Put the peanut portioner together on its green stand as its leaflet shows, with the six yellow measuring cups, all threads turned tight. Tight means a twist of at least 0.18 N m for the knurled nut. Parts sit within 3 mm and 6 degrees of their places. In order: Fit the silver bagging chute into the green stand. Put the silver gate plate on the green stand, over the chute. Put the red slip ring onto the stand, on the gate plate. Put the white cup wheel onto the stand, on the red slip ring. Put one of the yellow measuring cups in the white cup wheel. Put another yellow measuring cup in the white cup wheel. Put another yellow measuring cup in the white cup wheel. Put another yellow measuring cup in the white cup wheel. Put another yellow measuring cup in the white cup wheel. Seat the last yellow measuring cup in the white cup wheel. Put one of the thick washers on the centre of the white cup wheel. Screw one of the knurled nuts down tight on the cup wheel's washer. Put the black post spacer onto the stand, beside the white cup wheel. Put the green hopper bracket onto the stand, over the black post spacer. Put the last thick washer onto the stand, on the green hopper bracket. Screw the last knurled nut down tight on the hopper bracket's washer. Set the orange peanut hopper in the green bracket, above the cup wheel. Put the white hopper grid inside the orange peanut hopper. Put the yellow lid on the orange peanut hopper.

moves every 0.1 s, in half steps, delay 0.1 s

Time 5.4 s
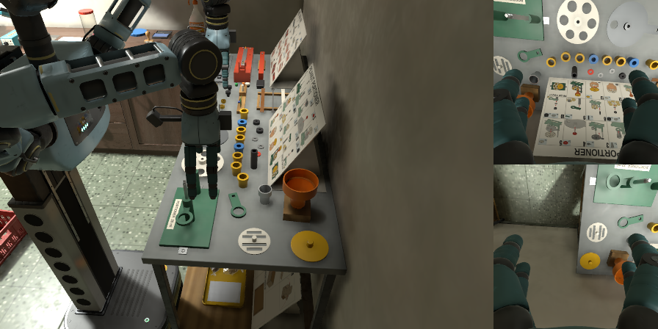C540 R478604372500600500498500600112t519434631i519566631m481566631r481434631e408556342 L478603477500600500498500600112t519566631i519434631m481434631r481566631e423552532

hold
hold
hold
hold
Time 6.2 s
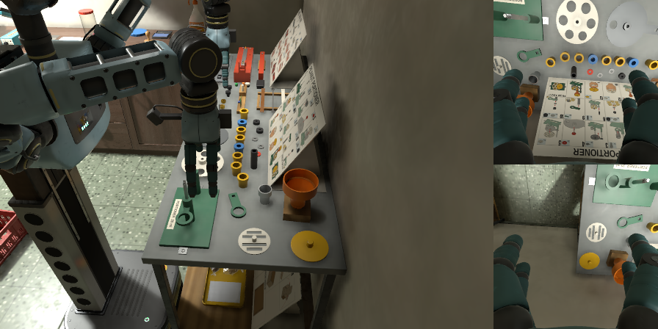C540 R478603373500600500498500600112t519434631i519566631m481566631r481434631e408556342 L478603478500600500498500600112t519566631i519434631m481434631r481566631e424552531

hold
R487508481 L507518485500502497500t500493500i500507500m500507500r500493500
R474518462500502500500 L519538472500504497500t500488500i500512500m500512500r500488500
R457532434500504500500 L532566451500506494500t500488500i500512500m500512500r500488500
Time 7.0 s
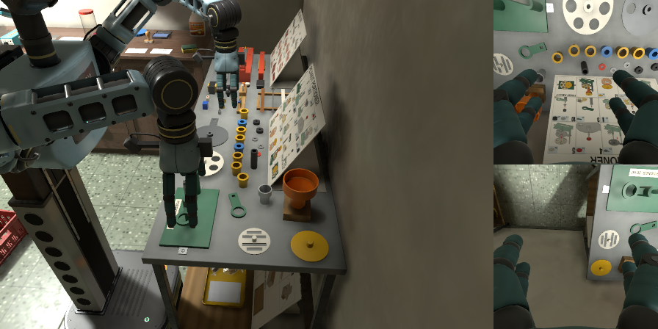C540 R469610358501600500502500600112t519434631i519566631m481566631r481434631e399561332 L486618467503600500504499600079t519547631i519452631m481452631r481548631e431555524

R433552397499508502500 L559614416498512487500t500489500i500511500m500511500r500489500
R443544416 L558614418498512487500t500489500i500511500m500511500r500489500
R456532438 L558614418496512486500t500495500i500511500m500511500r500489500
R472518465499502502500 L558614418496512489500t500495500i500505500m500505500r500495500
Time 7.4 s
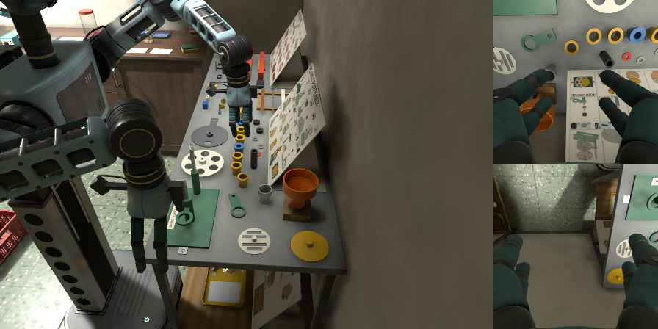C540 R460618342501600501506499600112t519434631i519566631m481566631r481434631e387575321 L496636453508600500510499600053t519533631i519464632m481464632r481536632e441562512

R486508483499502502500 L559614419495512488500i500505500m500505500r500495500
L557612422496512489500t500493498i500508498m500508498r500492498
L551608428498512487500t500499499i500502499m500502499r500498499
L538594443e515590434
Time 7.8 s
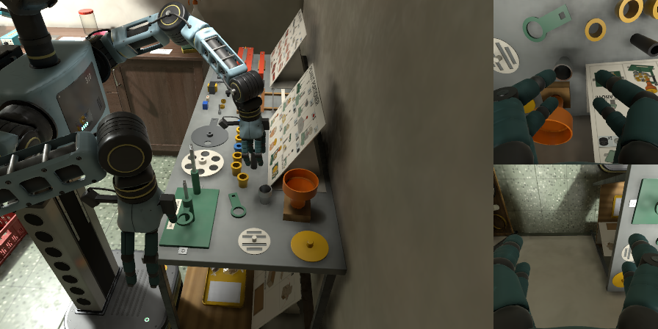C540 R457620338500600500506500600112t519434631i519566631m481566631r481434631e384580319 L506654441513599498516500599039t519528630i519472631m481472631r481528631e448575498

R496498502 L524576463498506490500t500502501r500502501e511572457
L511550481
hold
hold
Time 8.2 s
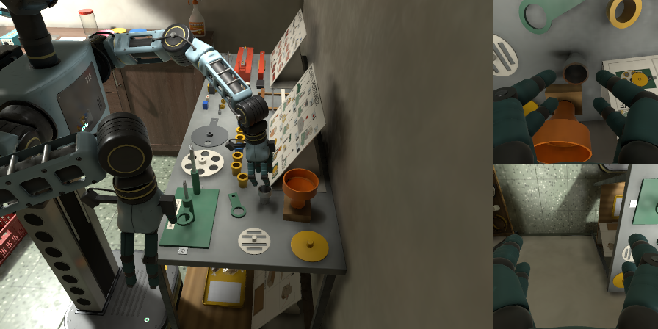C540 R457620338500600500507500600112t519434631i519566631m481566631r481434631e384580319 L510665434516599497519500598042t519529631i519471631m481471631r481529631e450587489

L499502502498500499500
hold
hold
L493476505t500506500i500494501m500494501r500506500
L489454504t500509500i500491501m500491501r500509500
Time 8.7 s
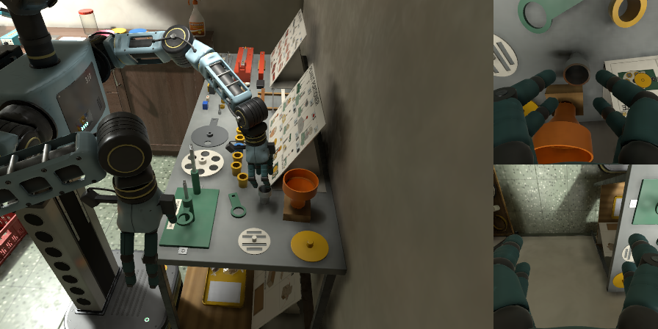C540 R457620338500600500507500600112t519434631i519566631m481566631r481434631e384580319 L510666434517598497520500598043t519529631i519471631m481471631r481530631e450588489

L485424505
L482408506
L482412506
L483428504
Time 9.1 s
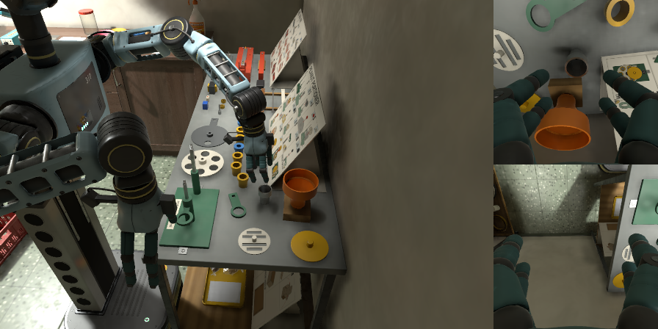C540 R457620338500600500507500600112t519434631i519566631m481566631r481434631e384580319 L509657434518598496520500598059t519538631i519463632m481463632r481537631e449582492

L489454504
hold
hold
hold
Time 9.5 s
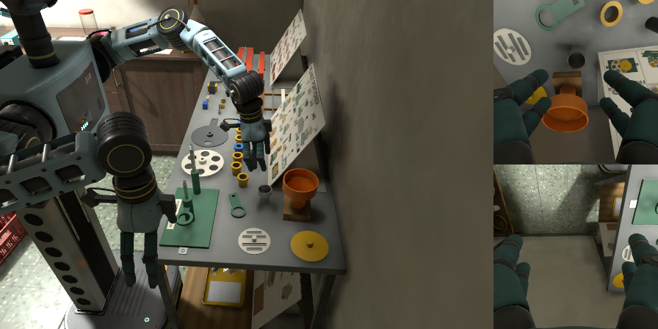C540 R457620338500600500507500600112t519434631i519566631m481566631r481434631e384580319 L507648435517598496520500598060t519538631i519462632m481462632r481538631e448577493

hold
hold
L497498503
hold
L498496506
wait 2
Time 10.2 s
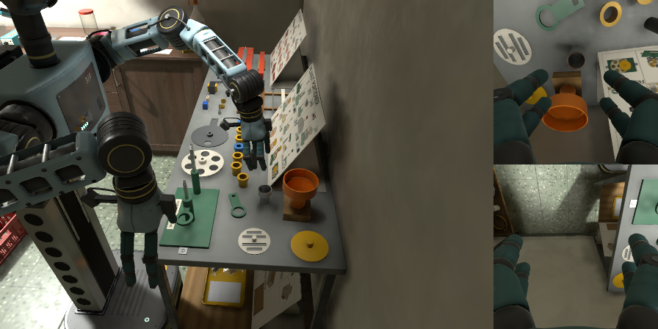C540 R457620338500600500507500600112t519434631i519566631m481566631r481434631e384580319 L507647435517598497520500598060t519538631i519462632m481462632r481538631e448577493

hold
hold
Lt500495500i500505500m500505500r500495500
hold
Lt500495500
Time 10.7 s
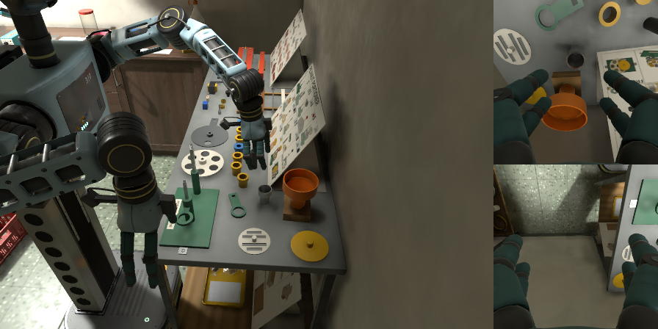C540 R457620338500600500507500600112t519434631i519566631m481566631r481434631e384580319 L507647435517598497520500598058t519537631i519463632m481463632r481537631e448577494

Lt500495500i500505500m500505500r500495500
Lt500499500i500501500m500501500r500498500
Lt500495499i500508498m500508498r500492498
Lt500499500i500502500m500502500r500499500
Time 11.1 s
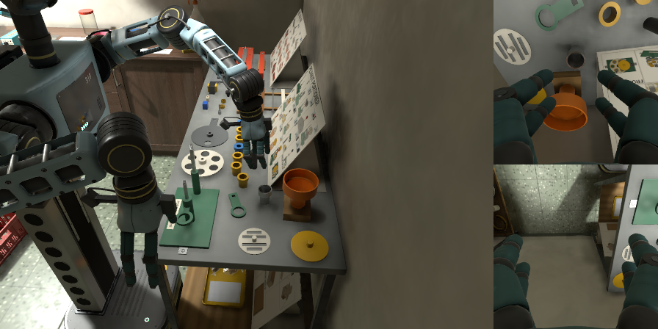C540 R457620338500600500507500600112t519434631i519566631m481566631r481434631e384580319 L507647435517598497520500598047t519531631i519468632m481468632r481532632e448577494

Lt500494499i500510498m500510498r500491498
L499510502t500500501i500499500m500499500r500500501
L502528501r500501500
L506548500
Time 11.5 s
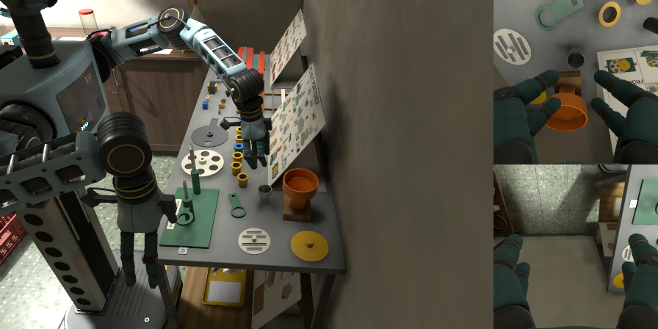C540 R457620338500600500507500600112t519434631i519566631m481566631r481434631e384580319 L507647435517598496520500598037t519527631i519474630m481474630r481526630e448577494

L508564499
L510572501t500500499
L510578501
L510578501
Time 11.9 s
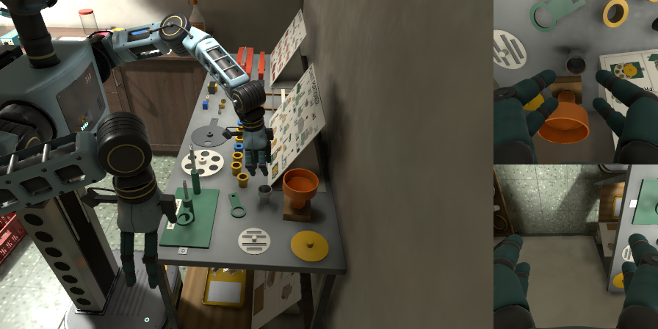C540 R457620338500600500507500600112t519434631i519566631m481566631r481434631e384580319 L509656435517599497519500598042t519529632i519471631m481471631r481529631e449582492

L510578501
L508574499
L508568499
L506556500
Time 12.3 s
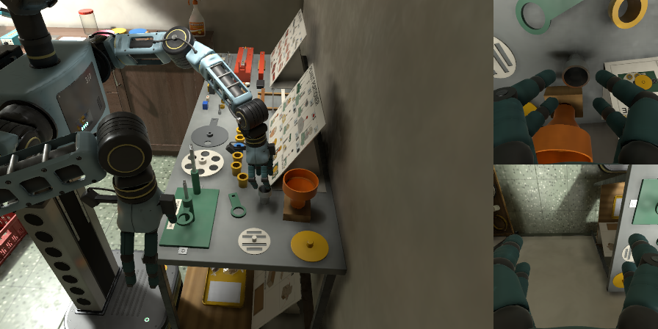C540 R457620338500600500507500600112t519434631i519566631m481566631r481434631e384580319 L510667434517599497520500598042t519529631i519471631m481471631r481529631e451590489

L504544501
L503530503e502536491
hold
hold
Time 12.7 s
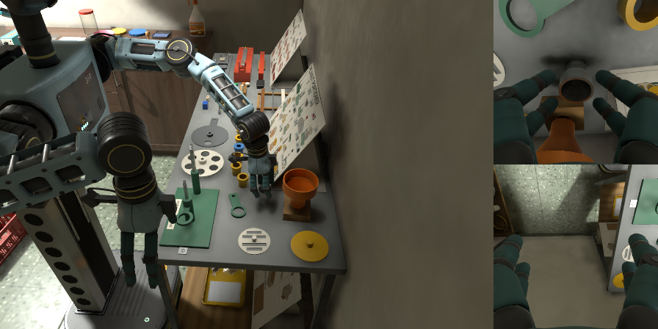C540 R457620338500600500507500600112t519434631i519566631m481566631r481434631e384580319 L512676434517599497520500598042t519529631i519471631m481471631r481529631e451596487

hold
Lt500489500i500511500m500511500r500489500
hold
Lt500489500i500511500m500511500r500488500
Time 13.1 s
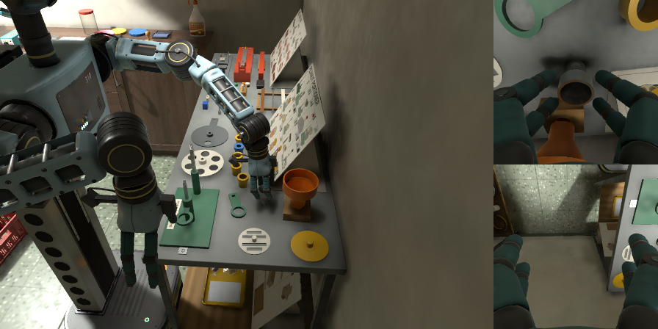C540 R457620338500600500507500600112t519434631i519566631m481566631r481434631e384579319 L512678434517598497520500598042t519529631i519471631m481471631r481529631e451598487

Lt500499500i500503500m500503500r500497500
Lt500494497i500509496m500511496r500490496
Lt500489495i500518492m500520492r500482492
Lt500486494i500521491m500523490r500478490
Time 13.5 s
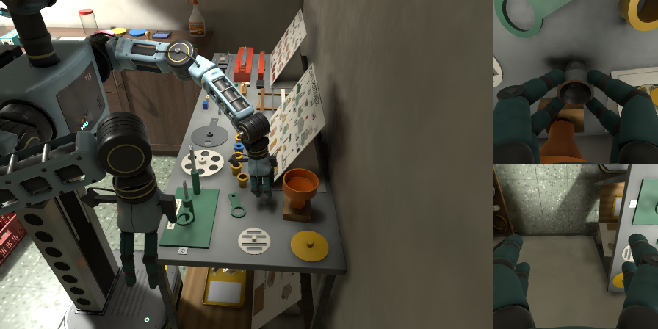C540 R457620338500600500507500600112t519434631i519566631m481566631r481434631e384579319 L512678434517598497519500598024t519520631i519480631m481479631r481520631e451598487

Lm500521491
Lt499489496r500480491
hold
hold
L496480502
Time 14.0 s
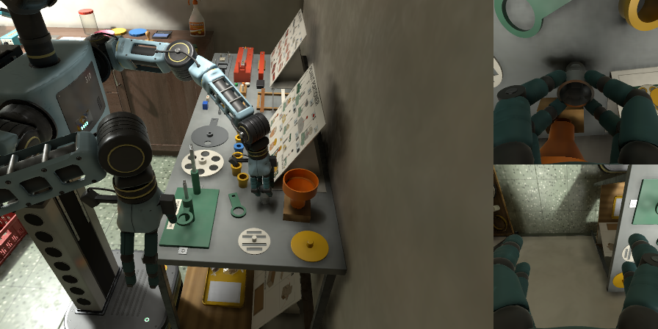C540 R457620338500600500507500600112t519434631i519566631m481566631r481434631e384579319 L512678434517598497520500598018t519517629i519482630m481482630r481518630e451598487

L493462499500502500500
L477436490500512500500
L453422478500526500500
L426418463500542500500
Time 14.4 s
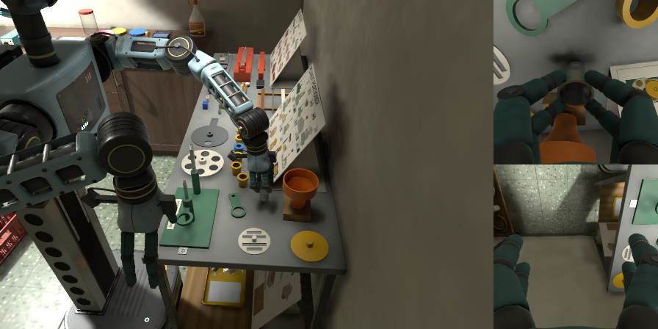C540 R457620338500600500507500600112t519434631i519566631m481566631r481434631e384579319 L511672433517598496522500597018t519517629i519482630m481482630r481518630e451595488

L404424449500556500500
L392430441502564501500
L386434436502568501500
L383436436500568503500
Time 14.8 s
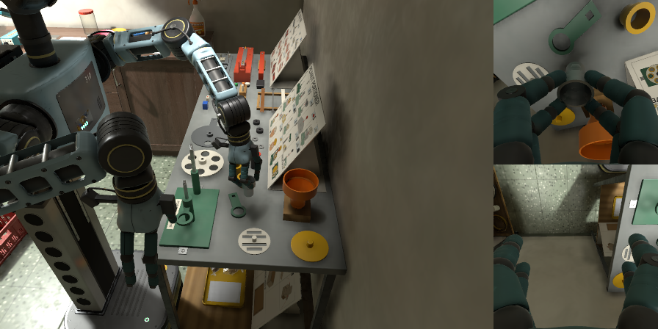C540 R457620338500600500507500600112t519434631i519566631m481566631r481434631e384579319 L497660425516598492549499587018t519517629i519482630m481482630r481518630e450584492

L382436435499568502500
L382436435499570502500
L383438436499570502500
L383448436500570503500
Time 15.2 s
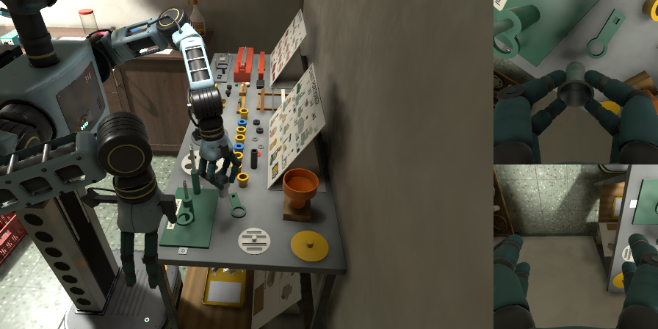C540 R457620338500600500507500600112t519434631i519566631m481566631r481434631e384579319 L479650414512598486577499564018t519517629i519482630m481482630r481518630e448577492

L384468435500568503500
L396510443502562501500
L413548451500552500500
L438566468499536502500
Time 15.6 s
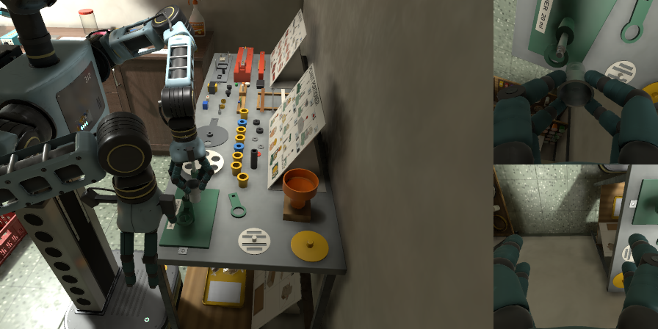C540 R457620338500600500507500600112t519434631i519566631m481566631r481434631e384579319 L462647404506599484595499532018t519517629i519482630m481482630r481518630e446575488

L460562482499522502500
L480542493
hold
hold
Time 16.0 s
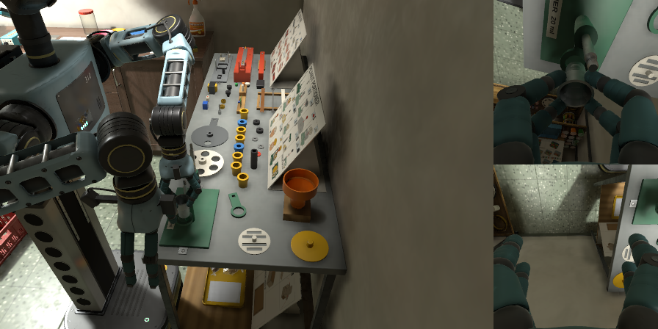C540 R457620338500600500507500600112t519434631i519566631m481566631r481434631e384579319 L456656401503599483598500520018t519517629i519482630m481482630r481518630e447580483

hold
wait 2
L497502503
L499506502503500500500
L499510502
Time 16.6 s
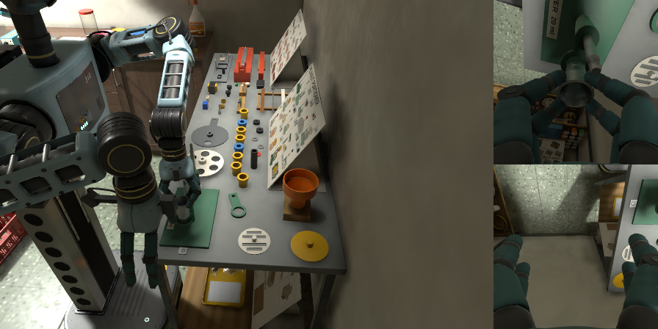C540 R457620338500600500507500600112t519434631i519566631m481566631r481434631e384579319 L456657401503599483598500520018t519517629i519482630m481482630r481518630e447580483

L499512502
L499512502503500500500
L499512502
L497512503
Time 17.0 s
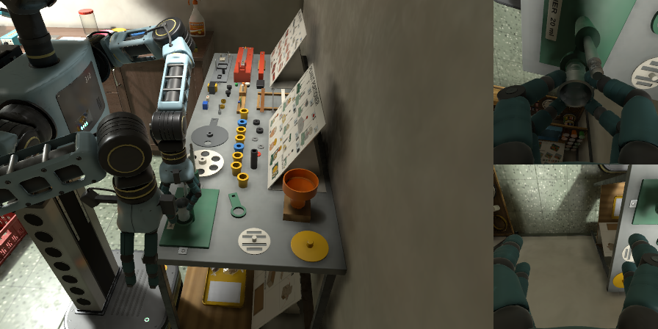C540 R457620338500600500507500600112t519434631i519566631m481566631r481434631e384579319 L456659401503599485598500520018t519517629i519482630m481482630r481518630e447581482

L497514503
L499514502t499490497m501521490r501480491
L499514502
L499512502
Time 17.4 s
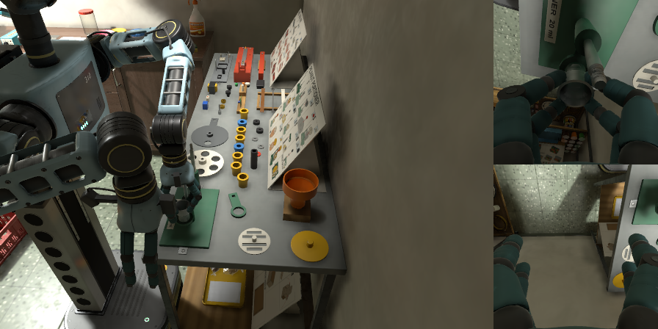C540 R457620338500600500507500600112t519434631i519566631m481566631r481434631e384579319 L456661401503599486598500520018t519517629i519482630m481482630r481518630e447582481

L499512502
L499512502
L499514502
L499514502
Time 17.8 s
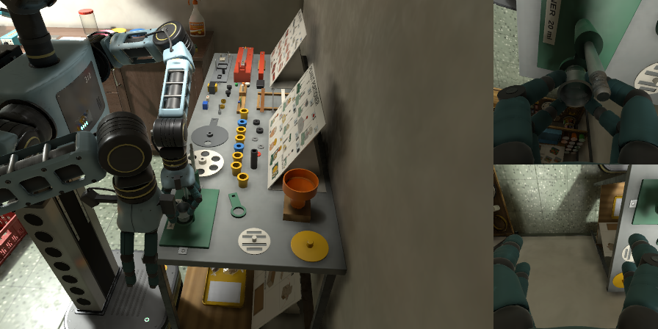C540 R457620338500600500507500600112t519434631i519566631m481566631r481434631e384579319 L456663401503599486598500520019t519517630i519483630m481482630r481518630e447583481

L499514502
L499512502
L499512502
L499512502
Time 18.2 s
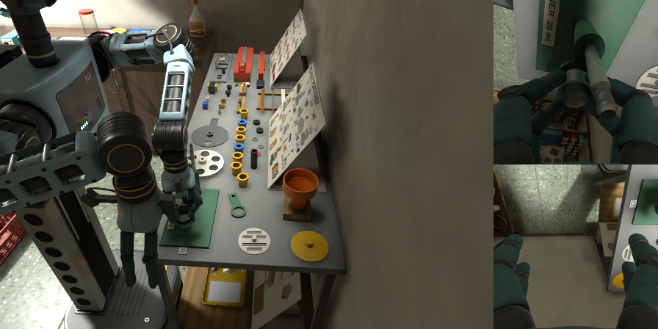C540 R457620338500600500507500600112t519434631i519566631m481566631r481434631e384579319 L456666401503599486598500520019t519517630i519483630m481482630r481518630e447585480

L499510502m501520491r501480491
hold
hold
hold
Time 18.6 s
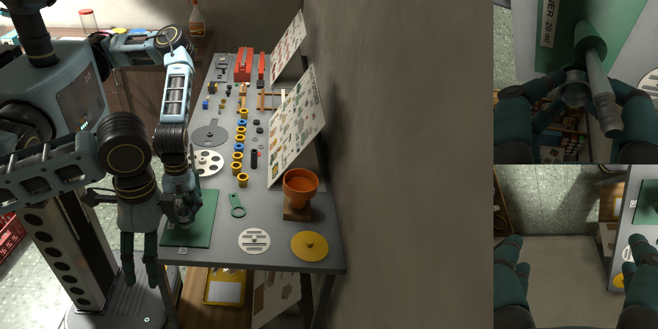C540 R457620338500600500507500600112t519434631i519566631m481566631r481434631e384579319 L456667401503599486598500520019t519517630i519483630m481482630r481518630e447585480

Lt500491497i501517493m501517493r501483493
Lt500496499i500507498m500507498r500493498
Lt500501500i500499500m500499500r500501500
Lt500503500i500497500m500497500r500503500
Lt500505500i500496500m500496500r500504500
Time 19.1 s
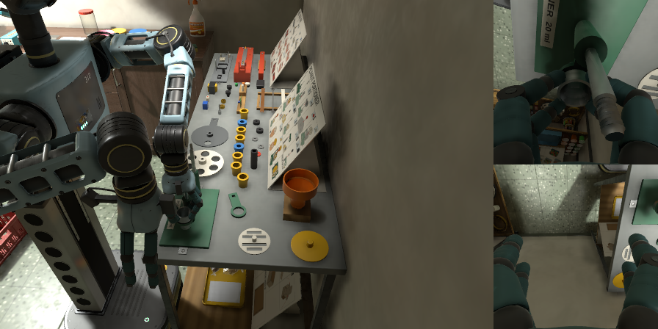C540 R457620338500600500507500600112t519434631i519566631m481566631r481434631e384579319 L456668401503599486598500520022t519518630i519481630m481480630r481520630e447585480

Lt499507500i500494500m500494500r500506500
Lt499507501i500493501m500493501r500506501
Lt500504501m500496501
L497498503i500498501
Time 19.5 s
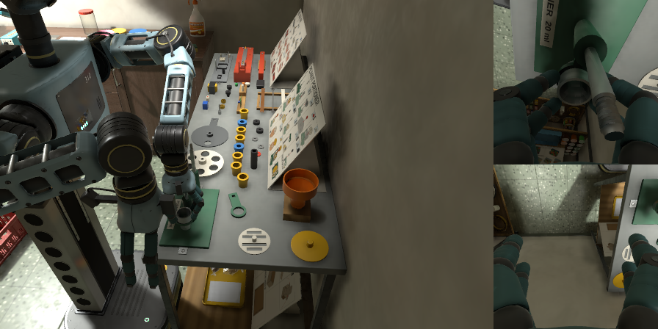C540 R457620338500600500507500600112t519434631i519566631m481566631r481434631e384579319 L456668400503599485598500520036t518526630i519474631m481474631r481525631e447585480

L497480503
L497454503r500499500
L498418511t500499500i500501500m500501500r500499500
L498390524500496500500
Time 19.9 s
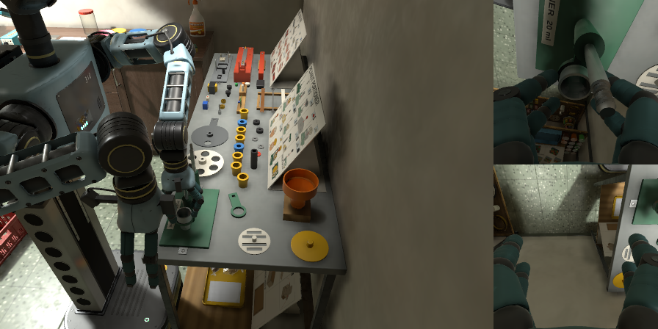C540 R457620338500600500507500600112t519434631i519566631m481566631r481434631e384579319 L456664401503599485598500520038t519527631i519473631m481473631r481526631e447584481

L499380550500490500500
L501382575499484502500
L504400603499480502500e488434603
L505420626500476500500
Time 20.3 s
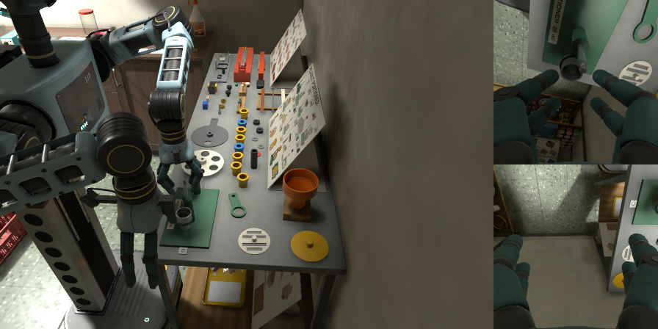C540 R457620338500600500507500600112t519434631i519566631m481566631r481434631e384579319 L456646408504599485597500525036t519526631i519474631m481474631r481526631e447575489

L505438639502472501500
R497498503 L504448646502470501500
L506466650502468501500
L506484653502468501500
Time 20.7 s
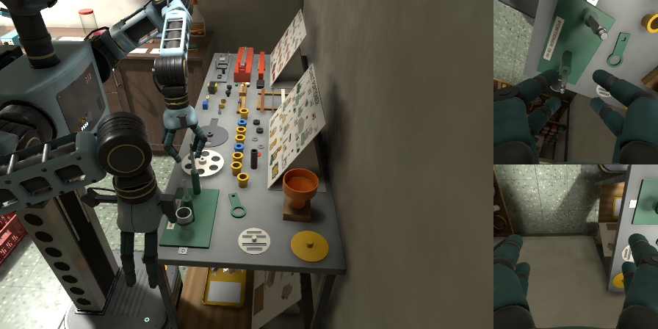C540 R457620338500600500507500600112t519434631i519566631m481566631r481434631e384580319 L458636429507599485592500539036t519526631i519474631m481474631r481526631e443566509

L506506653502468501500
L504526651502468501500
L504544649502470501500
L504556643502470501500
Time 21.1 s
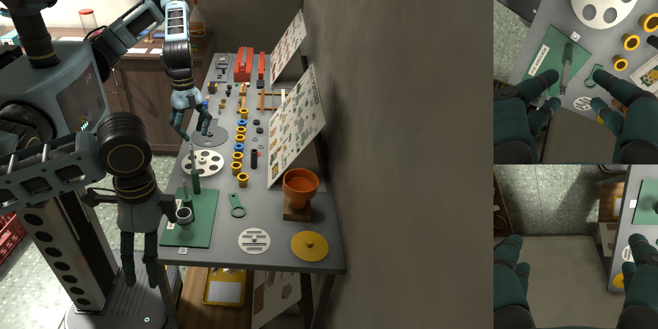C540 R457620338500600500507500600112t519434631i519566631m481566631r481434631e384580319 L459637452509599486584500554036t519526631i519474631m481474631r481526631e437566531

L503564640502470501500e440548607
L503568640502470501500e434558601
L503570640500470500500e425574599
L502570639500472500500e419592594
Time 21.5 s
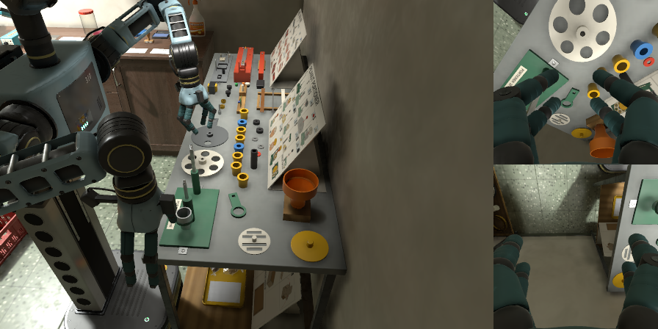C540 R457620338500600500507500600112t519434631i519566631m481566631r481434631e384580319 L461646474511598487574501567036t519526631i519474631m481474631r481526631e427574549

L502570639503472500500e412604587
L503572640503470500500e402600574
L503572640503470500500e399590559
L503572640503470500500
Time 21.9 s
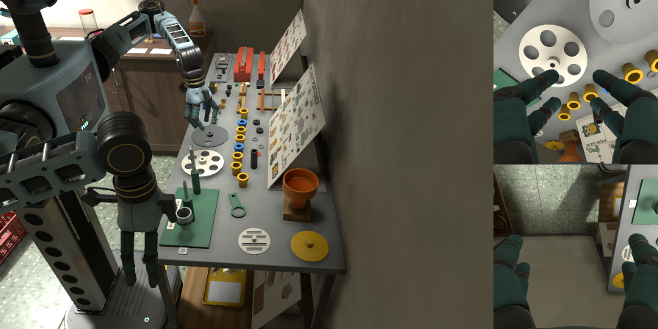C540 R457620338500600500507500600112t519434631i519566631m481566631r481434631e384580319 L462657496513598488563501577036t519526631i519474631m481474631r481526631e414589563

L503572635503472500500
L504572630503472500500
L502568605503478500500
L500562574503484500500
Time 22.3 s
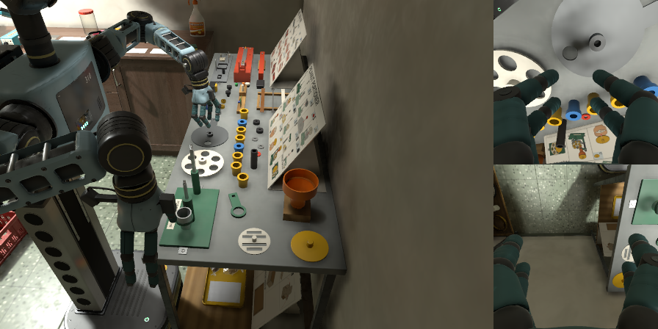C540 R457620339500600500507500600112t519434631i519566631m481566631r481434631e384580319 L463668516515598490551501586036t519526631i519474631m481474631r481526631e398600570

L498546543
hold
L498510509501498498500
hold
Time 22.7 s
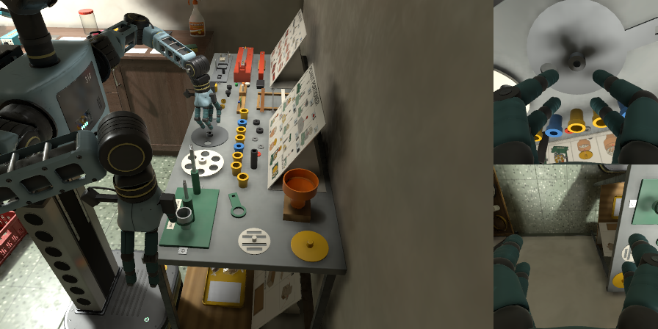C540 R457620339500600500507500600112t519434631i519566631m481566631r481434631e384579319 L463675523515598491547500588036t519526631i519474631m481474631r481526631e394602570

hold
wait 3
L498500499
L500500497
hold
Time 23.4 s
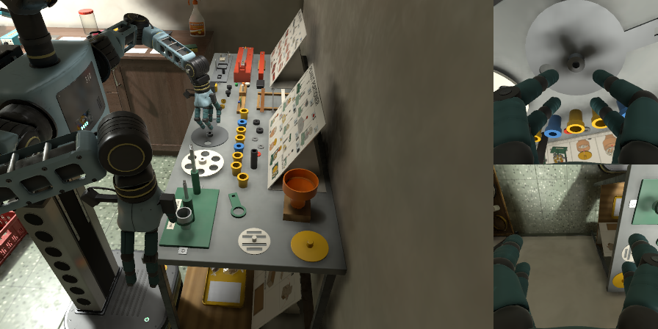C540 R457620339500600500507500600112t519434631i519566631m481566631r481434631e384579319 L463675523516598492546500589036t519526631i519474631m481474631r481526631e393602570

L498500499
hold
hold
L501518498
L504536498
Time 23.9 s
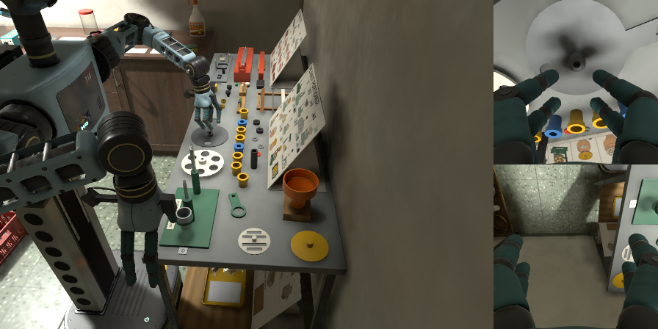C540 R457620339500600500507500600112t519434631i519566631m481566631r481434631e384579319 L463675523516598492546500589036t519526631i519474631m481474631r481526631e394602570

L508550497
L508554497500498500500
L507546498
L504538498
